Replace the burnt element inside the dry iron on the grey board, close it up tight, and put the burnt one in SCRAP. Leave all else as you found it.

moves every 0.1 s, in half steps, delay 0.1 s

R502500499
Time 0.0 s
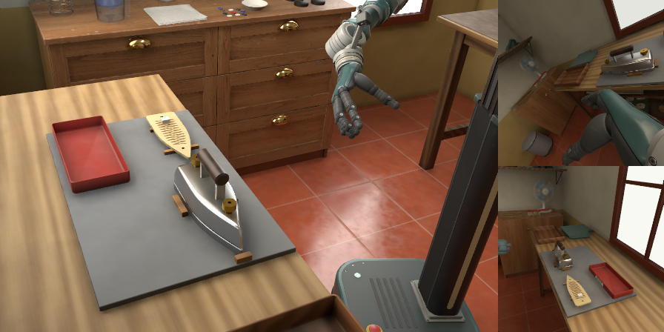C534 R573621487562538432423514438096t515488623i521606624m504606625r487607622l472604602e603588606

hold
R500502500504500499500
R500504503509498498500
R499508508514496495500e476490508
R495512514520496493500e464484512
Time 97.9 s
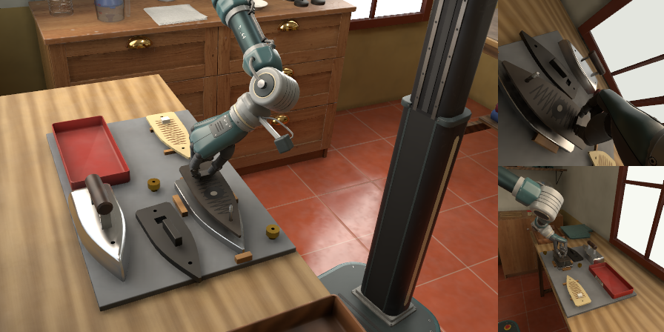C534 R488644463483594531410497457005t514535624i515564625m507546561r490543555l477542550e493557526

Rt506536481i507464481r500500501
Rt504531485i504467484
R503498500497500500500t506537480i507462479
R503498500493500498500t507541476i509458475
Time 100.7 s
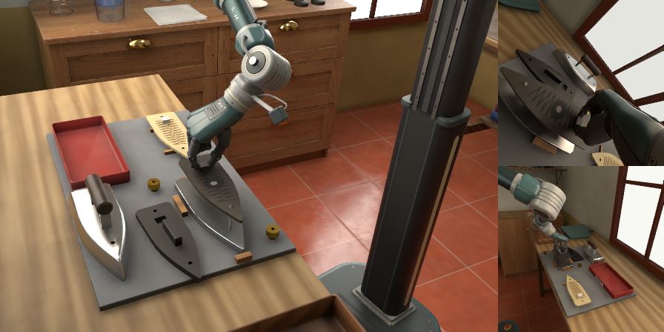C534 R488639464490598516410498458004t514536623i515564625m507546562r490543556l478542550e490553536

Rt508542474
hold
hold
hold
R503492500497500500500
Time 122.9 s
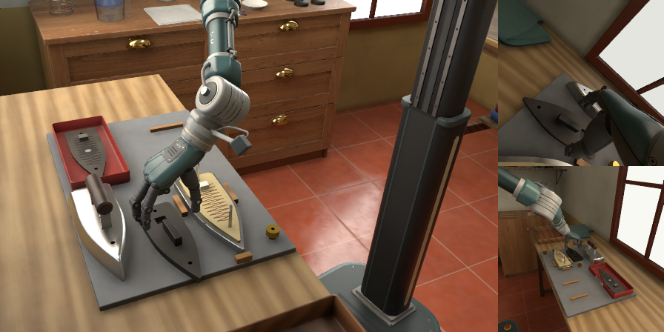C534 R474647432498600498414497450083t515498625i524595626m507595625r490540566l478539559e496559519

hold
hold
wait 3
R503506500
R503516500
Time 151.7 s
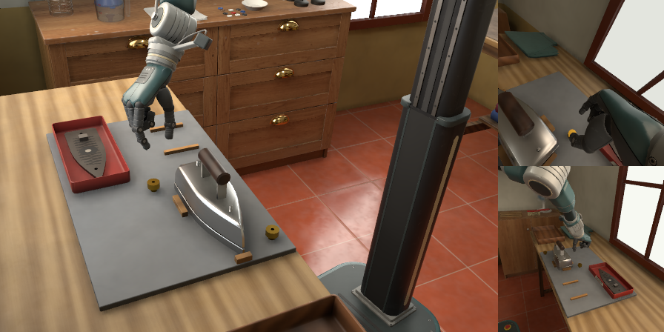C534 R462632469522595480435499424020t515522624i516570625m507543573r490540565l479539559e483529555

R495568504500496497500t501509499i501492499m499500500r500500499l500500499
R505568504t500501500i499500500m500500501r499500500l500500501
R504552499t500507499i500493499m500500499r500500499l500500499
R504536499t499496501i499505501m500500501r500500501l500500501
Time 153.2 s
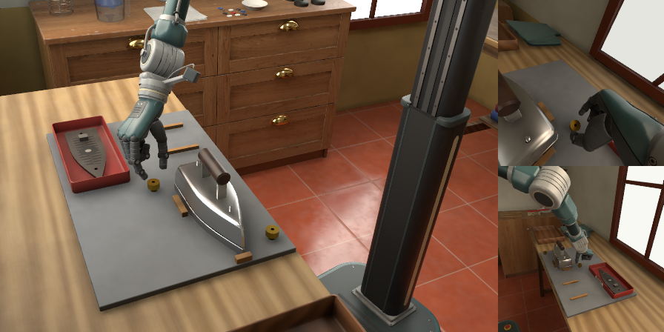C534 R460649470524595481437500423020t515522625i515571625m506543574r490540566l479539560e485541547

R500528497
R502530499
R502524499t500503500i500497500
R504516499t500506500i500495500
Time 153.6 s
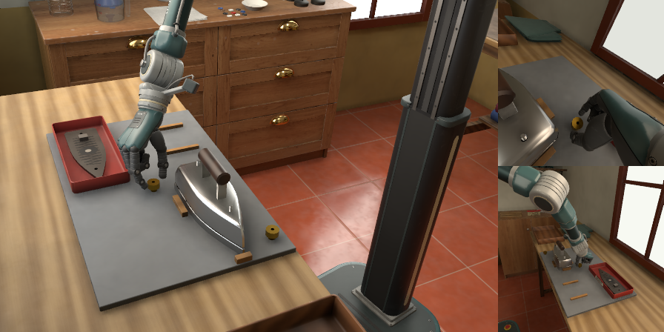C534 R460654469524595481437500423019t515523625i515571626m506543574r490540566l479539560e486545544

R503508500i500495500
R503504500t500505500i500495500
Rt500505500i500495500
Rt500504499i500495499m500500499
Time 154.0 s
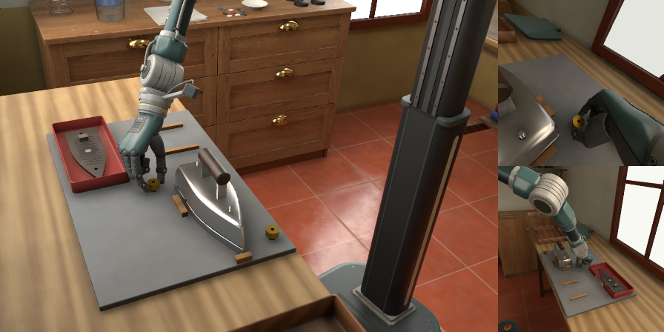C534 R460656469524595481437500423011t516529625i515566626m506543574r490540566l479539560e487546543

R504498499t500509497i501491497m500500497r500500497l500500498
Rt501514495i502486495l501500497
R504496499m500500497r500500497
R503492500t501514496i502487496m500500497r500500497l501501497
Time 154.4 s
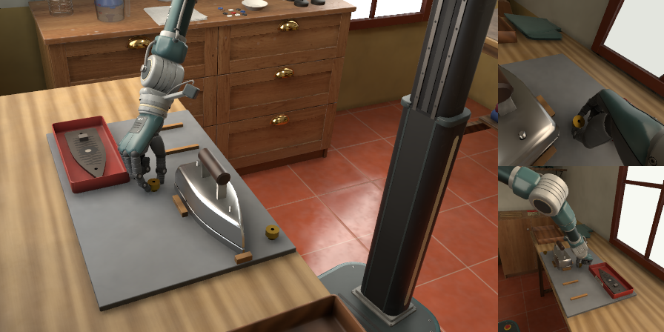C534 R460656469524595481437500423009t515530624i516564625m506543571r490540563l479539557e487546544

R503478500m500500497r500500497
R503464500m500500497r500500497l500500498
R504448499m500500497r500500497l500500498
R508436501
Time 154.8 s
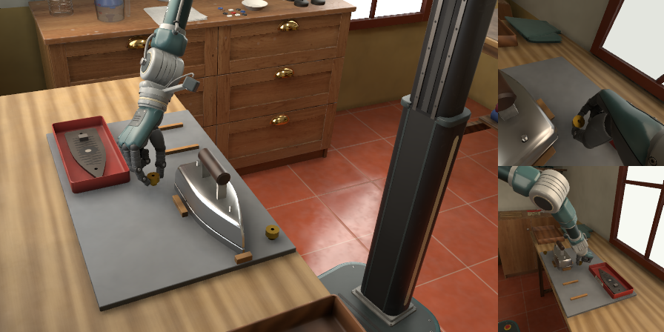C534 R460649469524595481437500423009t515530624i516564625m506543567r490540560l479540554e485541547

R521434502500496500500m500500497r500501497l500501498
R534442505500492500500
R550456508499486498500
R562470509499484498500m500501498r499501499l500501499
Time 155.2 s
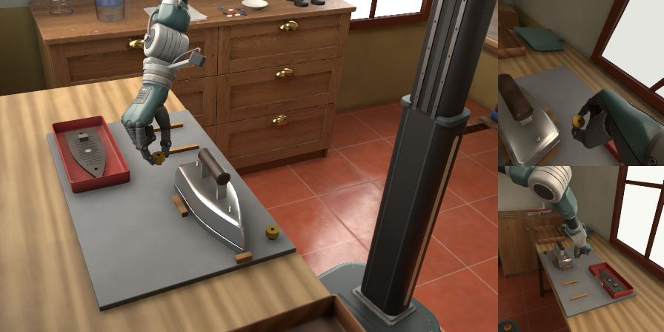C534 R466638470525595481441500420009t515530624i516564625m506543565r490541557l479541552e483532553

R562482509500484500500
R556488509500484500500
R542492506500488500500m500501499r500502499
R528496501500492500500
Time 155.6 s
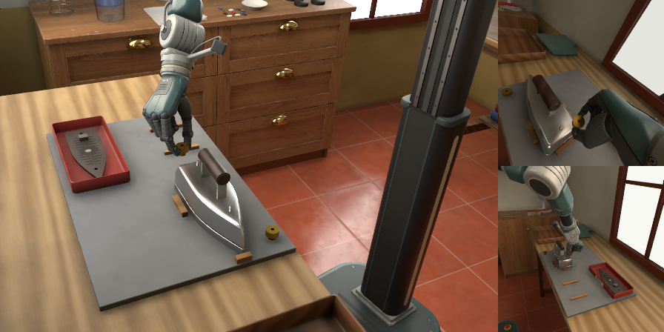C534 R477635472526595484449500414010t515530624i516564625m506545563r490542556l478542551e484531558

R516498501
R507498500
hold
hold
hold
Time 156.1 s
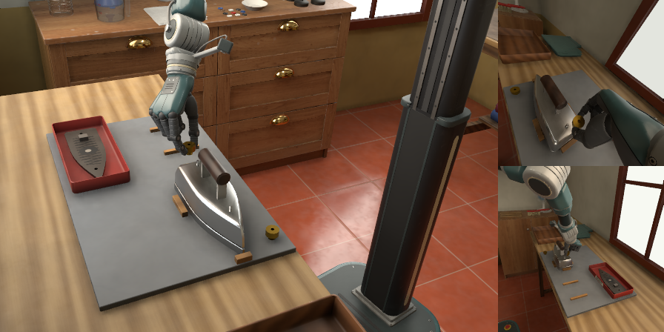C534 R478635472527595485451500413010t515530624i516564625m506545562r490543556l478542551e484530558

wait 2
R507500500
R512502499502500499500
R518502497502500496500
R521504495502500496500
R521504495502500496500
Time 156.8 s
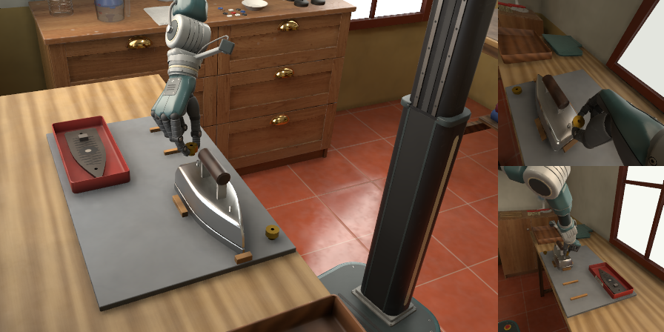C534 R480635472529595485451501413010t515530624i516564625m506545562r490543556l478542551e484531557

R519506496502500496500
R512504496
R507504500
R503504500
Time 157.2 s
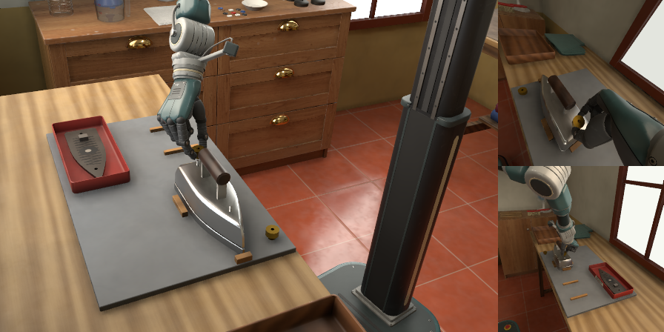C534 R483636471531594486451503413010t515530624i516564625m506545562r490543556l478542551e484531556

R502504499
hold
R503502498
hold
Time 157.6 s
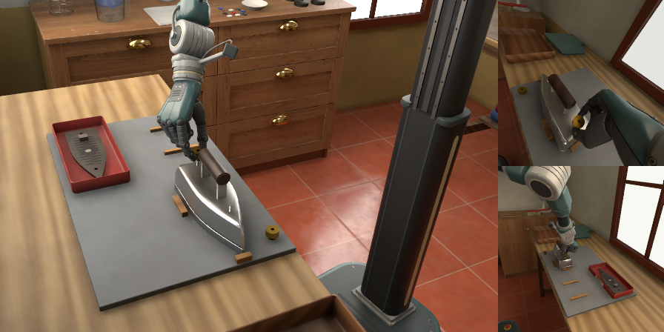C534 R483637471531594486451503413010t515530624i516564625m506545562r490543556l478542551e484532556

R504502499
R503502500
R503506500
R503506500
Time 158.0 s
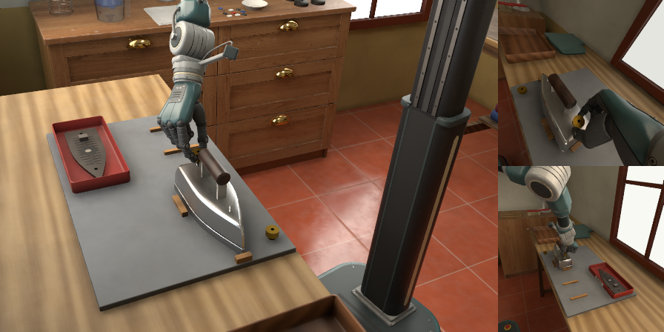C534 R483638471531594486451503413010t515530624i516564625m506545562r490543556l478542551e484533556

R503506500
hold
hold
hold
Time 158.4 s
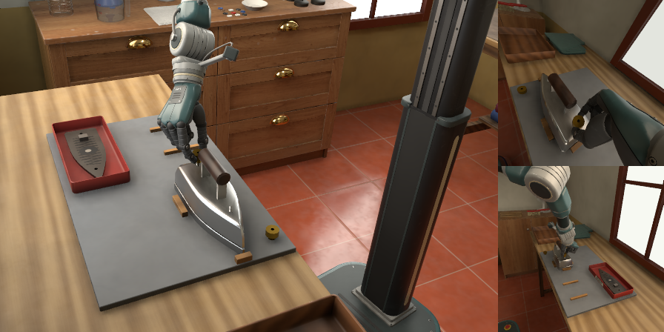C534 R483639471531594486451503413010t515530624i516564625m506545562r490543556l478542551e484533555

hold
hold
hold
R507500500498500504500t502514496
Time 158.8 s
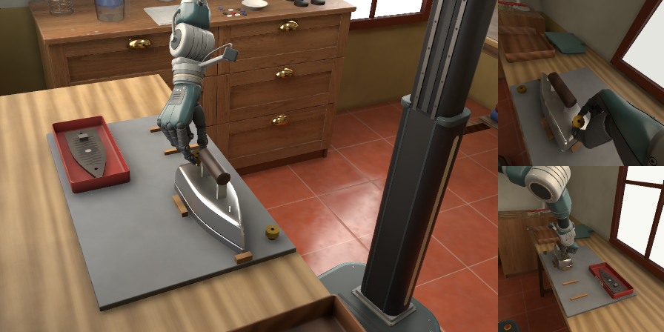C534 R483639471531594486451503413010t515530624i516564625m506545562r490543556l478542551e484533555

R506502501496500508500
R504502502
R503502500498502504500
R504502499500512503500
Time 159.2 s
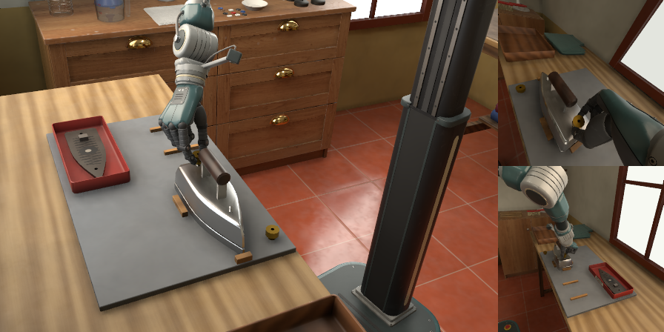C534 R483639471527595485451500413010t516530624i516564625m506545562r490543556l478542551e486538560

R506502501500524500500
R506498501500544500500e539558546
R507498502500562500500
R507496502500574500500
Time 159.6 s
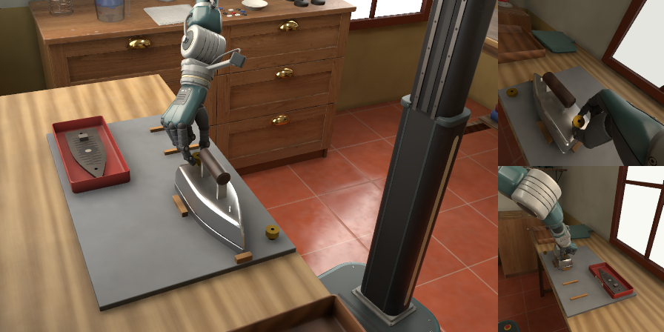C534 R483640471523595479432500426010t515531624i516564625m506545562r490543556l478542551e494549568

R506496501500578500500e543564511
R504496499498566501500
R503496500500546503500t502511497i501488497
R503496500500524503500t501505499i500495499
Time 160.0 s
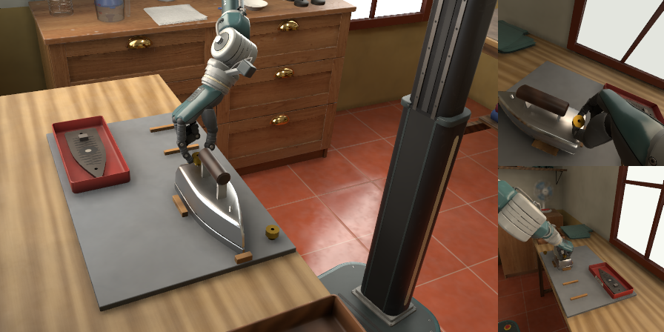C534 R484640471511595471406500467010t515531624i516565625m506545562r490543556l478542551e501560569

R502494499500508500500t501500500i500501500
R502494499500492500500t500499500
R500496500500476500500t500499500i500502500
R500500500500454500500t500499500i500503500e477462509
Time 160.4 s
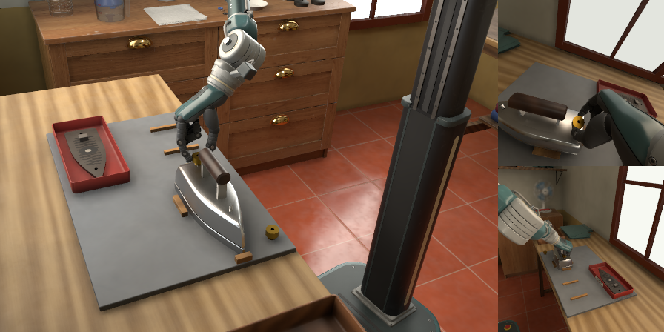C534 R483639471509595470405500469013t515528624i515566625m506545562r490543556l478542551e501559570

R500500497500434500500t500496500i500505500m500500501
R500498497500436500500t500494500m500499505r500499502l500498504
R500498500500454500500i500503500m500499506r500498506l500499503
R502498499500476500500t500497500m500500506r500499504l501497504
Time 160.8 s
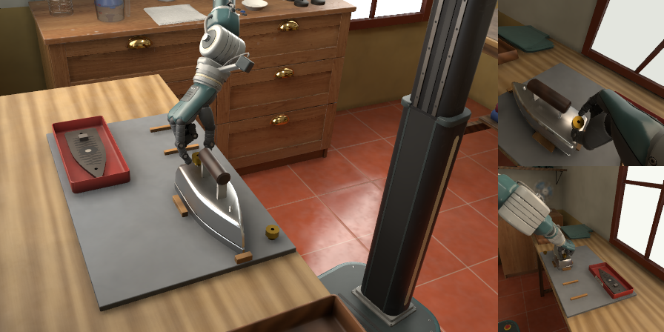C534 R483639471520595477425500434019t515524624i515571625m506544565r490542557l478540553e495550569

R504498499500490500500t500498500m500500506r500499506l501499504
Rm500499505r500499505l501499504
R503500500m500499504r500498503
Rm500500502r500500502l500500502
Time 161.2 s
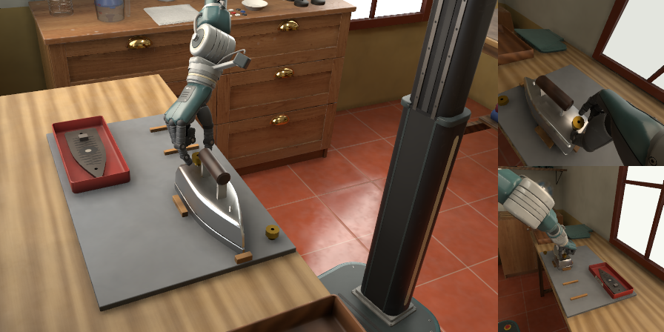C534 R483639471522595478430500428022t515522624i515572625m506544573r490540565l479539558e494549569

Rr500500501
hold
hold
R501500482
R497500462
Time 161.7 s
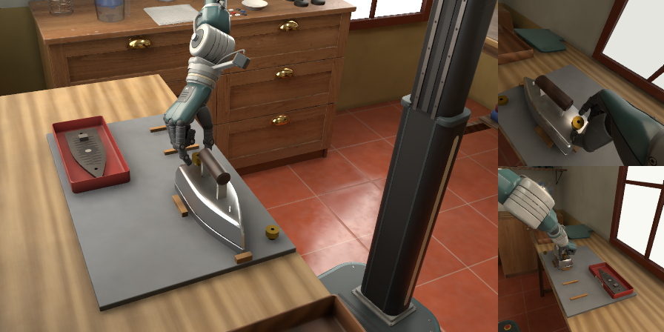C534 R483639471522595478430500429022t515521624i515572625m506544574r490540566l478539560e493549568

R495500456
R490500463
R478498477t501505500
R467498492t500506499
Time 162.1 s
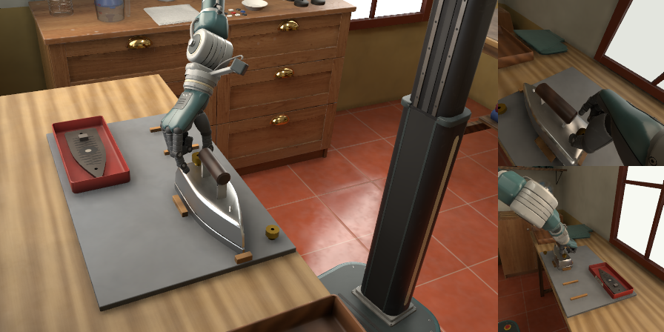C534 R482640463522595478430500428026t516517625i515572625m506544574r490540566l478539560e492550561

R465498510t498507499e489480495
R473500527t494507499e493478508
R484500536t492503499
R498504538t491498500
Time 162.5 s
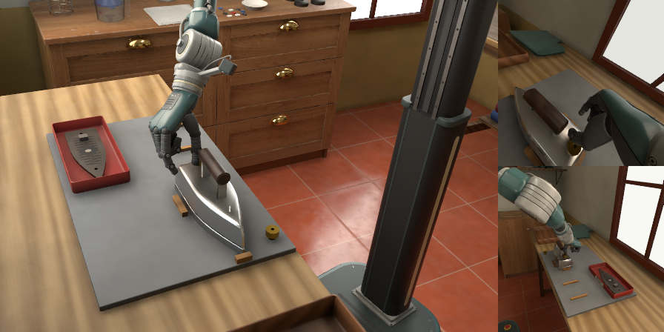C534 R476639464522595478430500429015t520528623i515572625m506544574r490540566l478539560e490547561

R516504533t492493501
R528502521t495490502
R534498505t498491501
R528498491t501493501
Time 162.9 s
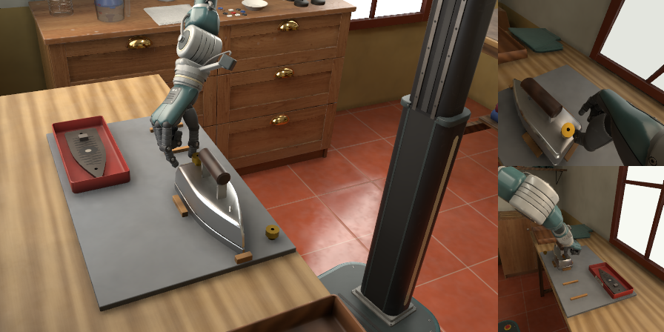C534 R478640470522595478430500429019t509524624i515572625m506544574r490540566l478539560e492547566

R523500481t503495501
R518500474t505498501
R509500468t507502500
R497498465t507505500
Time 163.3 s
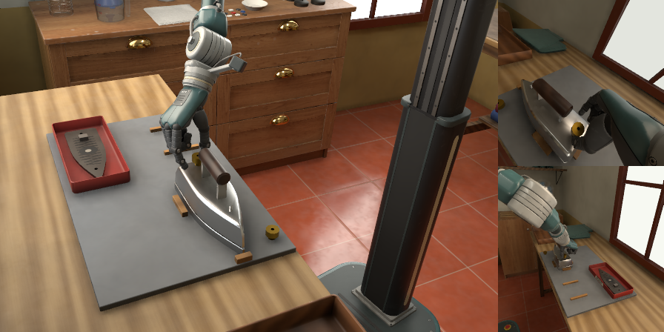C534 R482640468522595478430500429028t509515625i515572625m506544574r490540566l478539560e493549565

R479498475t506507499
R468498491t503509499
R465498510t500509499
R472498526t497509499
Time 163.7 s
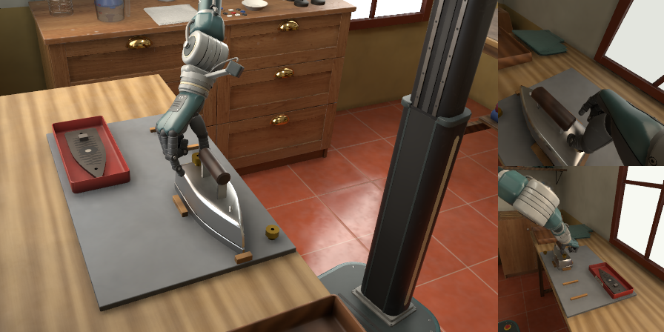C534 R479640462523595478430500428025t521518624i515572625m506544574r490540566l478539560e491549560

R482500536t493505500
R497502540t491500500
R514504532t490495501
R525504524t492489502
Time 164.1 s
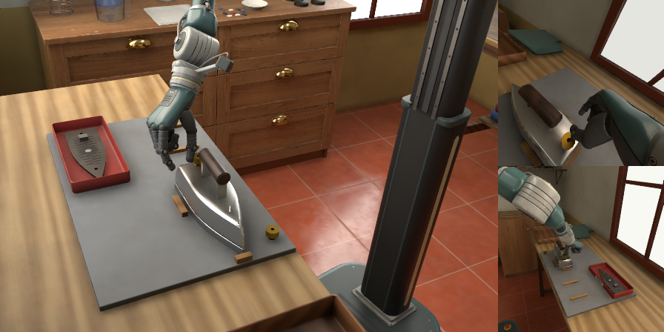C534 R475639468522595478430500429009t517534622i515572625m506544574r490540566l478539560e492547565

R533502508t496486502
R534502495t500486502
R530500480t503489501
R521500472t506493501e497508482
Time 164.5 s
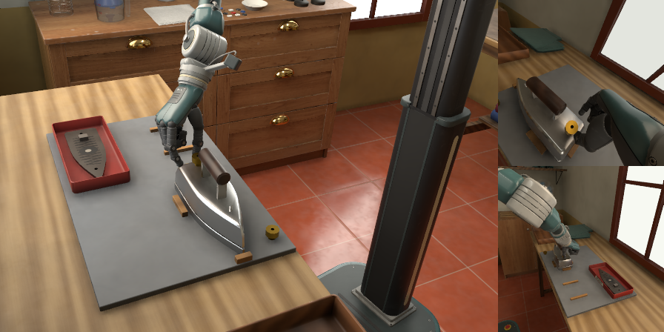C534 R480640469522595478430500429024t508519624i515572625m506544574r490540566l478539560e493549566

R508500467t507498501e491502474
R495500469t505501501
R479500481t503504500
R471498494t501506500
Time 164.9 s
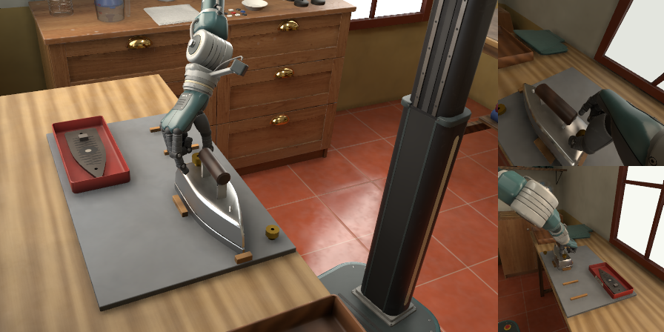C534 R481640463522595478430500429030t516513625i515572625m506544574r490540566l478539560e491550560

R468498511t499508499
R473498525t495509499
R482500536t492507499
R495504541t489502500
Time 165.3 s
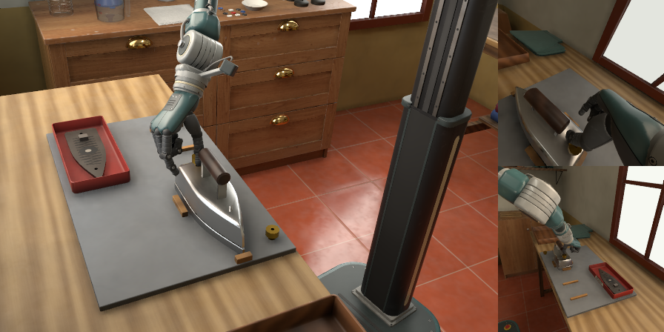C534 R476639464522595477430499429018t524525624i515572625m506544574r490540566l478539560e491547561

R514506537t488496500
R527504527t490490501
R535502507t495488501
R534500492t500489501
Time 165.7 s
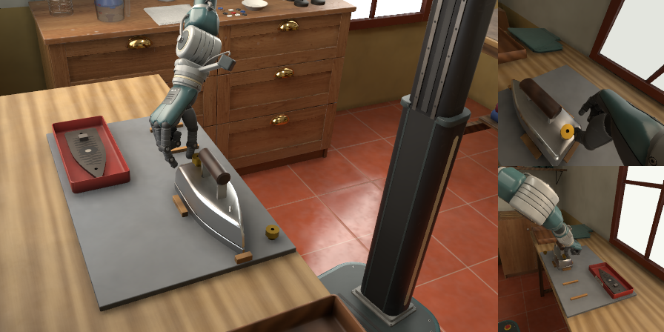C534 R478640470522595478430500429018t510526623i515572625m506544574r490540566l478539560e492548566

R526500481
R518500474t505496501
R506500471t505500501
R496498468t507504501
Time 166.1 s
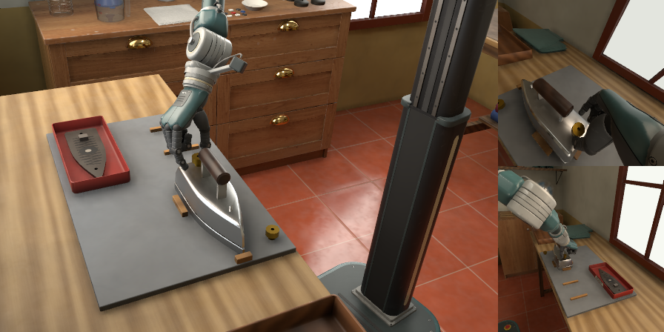C534 R482640467522595478430500429030t509514624i515572625m506544574r490540566l478539560e493550564

R481498477t507507501
R470498490t504510500
R467498509t501512499
R471498524t496512499
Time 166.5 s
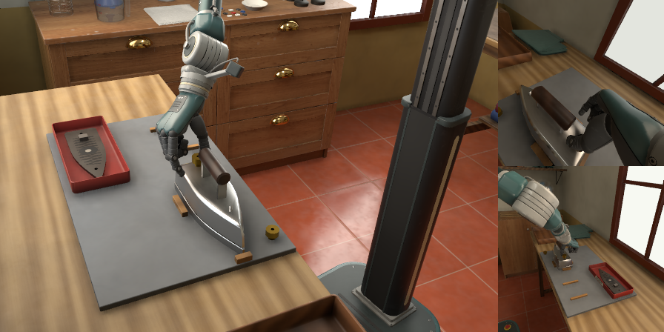C534 R479640462523595478430500428027t521516625i515572625m506544574r490540566l478539560e491550560

R482502536t493508499
R497504540t491501499
R513504535t491496500
R527504527t492491501
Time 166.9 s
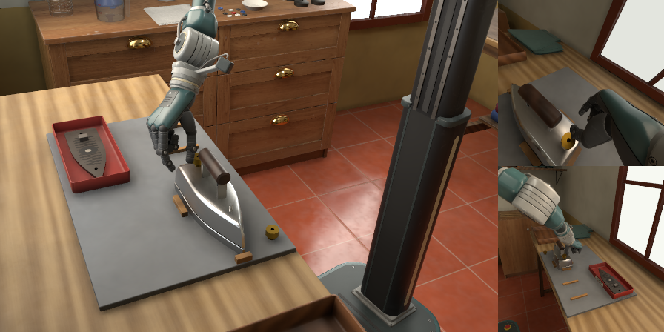C534 R475640468522595478430500429010t517533622i515572625m506544574r490540566l478539560e492548565

R543502518t495487502e510504520
R548500512t499487502
R537498503t503489502
R514498502t504497501
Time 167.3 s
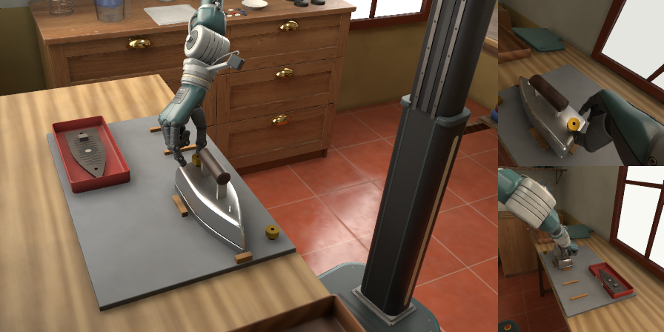C534 R483640471522595478430500429022t511521624i515572625m506544574r490540566l478539560e494549568

Rt504501500
hold
Rt501502500
hold
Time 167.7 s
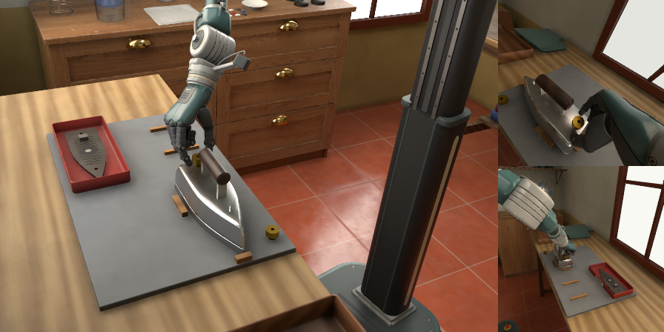C534 R483640471522595478430500429022t515521625i515572625m506544574r490540566l478539560e494549569

hold
R494500492
R487502482
R494502475
R507500472
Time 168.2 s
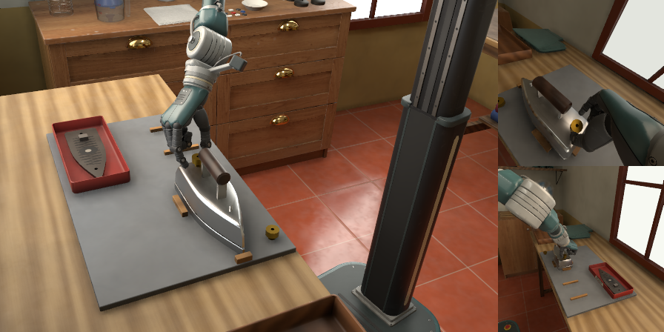C534 R481640469522595478430500429025t514518625i515572625m506544574r490540566l478539560e493549566

R505498469t501504499
R495498466t502506499
R479498475t502508499
R467498489t500510499
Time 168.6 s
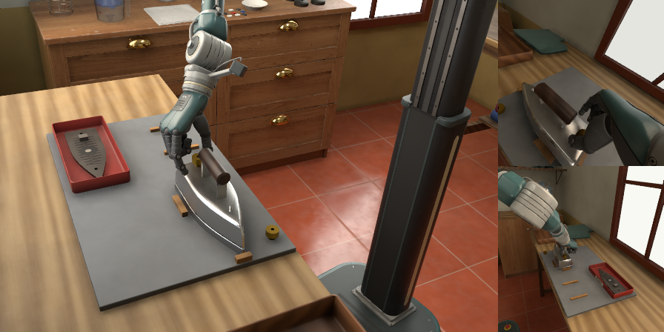C534 R481640463523595478430500428027t517517625i515572625m506544574r490540566l478539560e492551561

R467498509t498509499
R473500527t495507499
R487502537t493502500
R500502537t492498500
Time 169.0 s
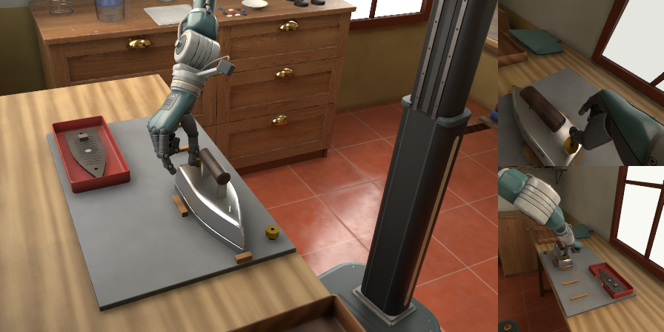C534 R475640466522595478430500429013t518530623i515572625m506544574r490540566l478539560e491548562

R517502530t493494501
R530502520t496492501
R541500512t499493501
R546498508t502493501
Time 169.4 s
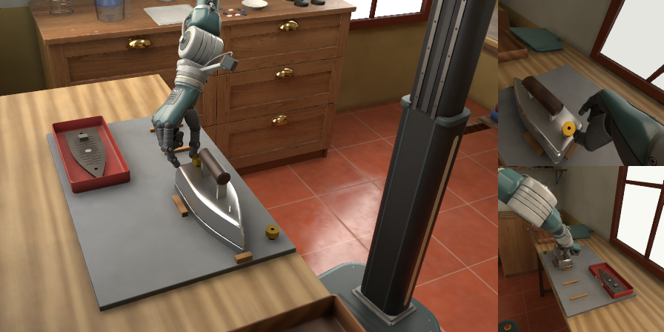C534 R479640471522595478430500429019t510524624i515572625m506544574r490540566l478539560e493549567

R534498505t503494501
Rt503499500
hold
Rt502502500
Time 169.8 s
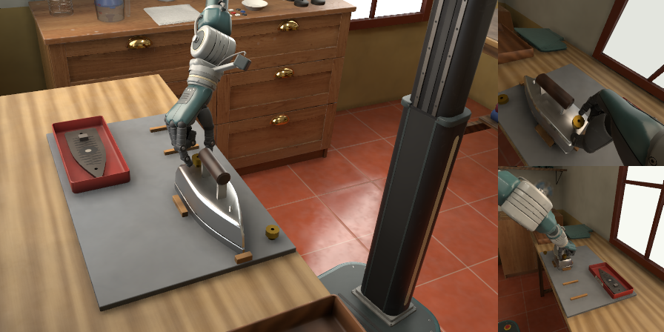C534 R483640471522595478430500429023t514520624i515572625m506544574r490540566l478539560e495550569

hold
hold
R495500489
R487500479
R494500475
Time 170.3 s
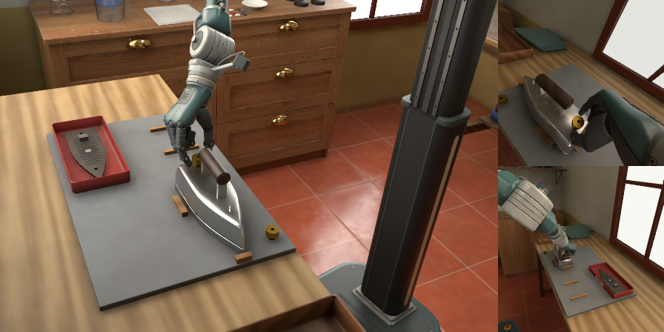C534 R482640470522595478430500429022t515521624i515572625m506544574r490540566l478539560e494550567

R505498474e492502479
R505498469e491502474
R497498465t502506500
R479498475t502508499
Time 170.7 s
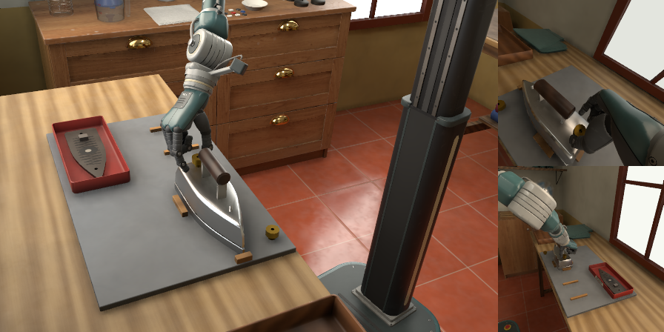C534 R482641465522595478430500428028t515515625i515572625m506544574r490540566l478539560e492551562

R467498489t500510499
R465500510t498509499
R472500526t495507499
R478502531t493502499
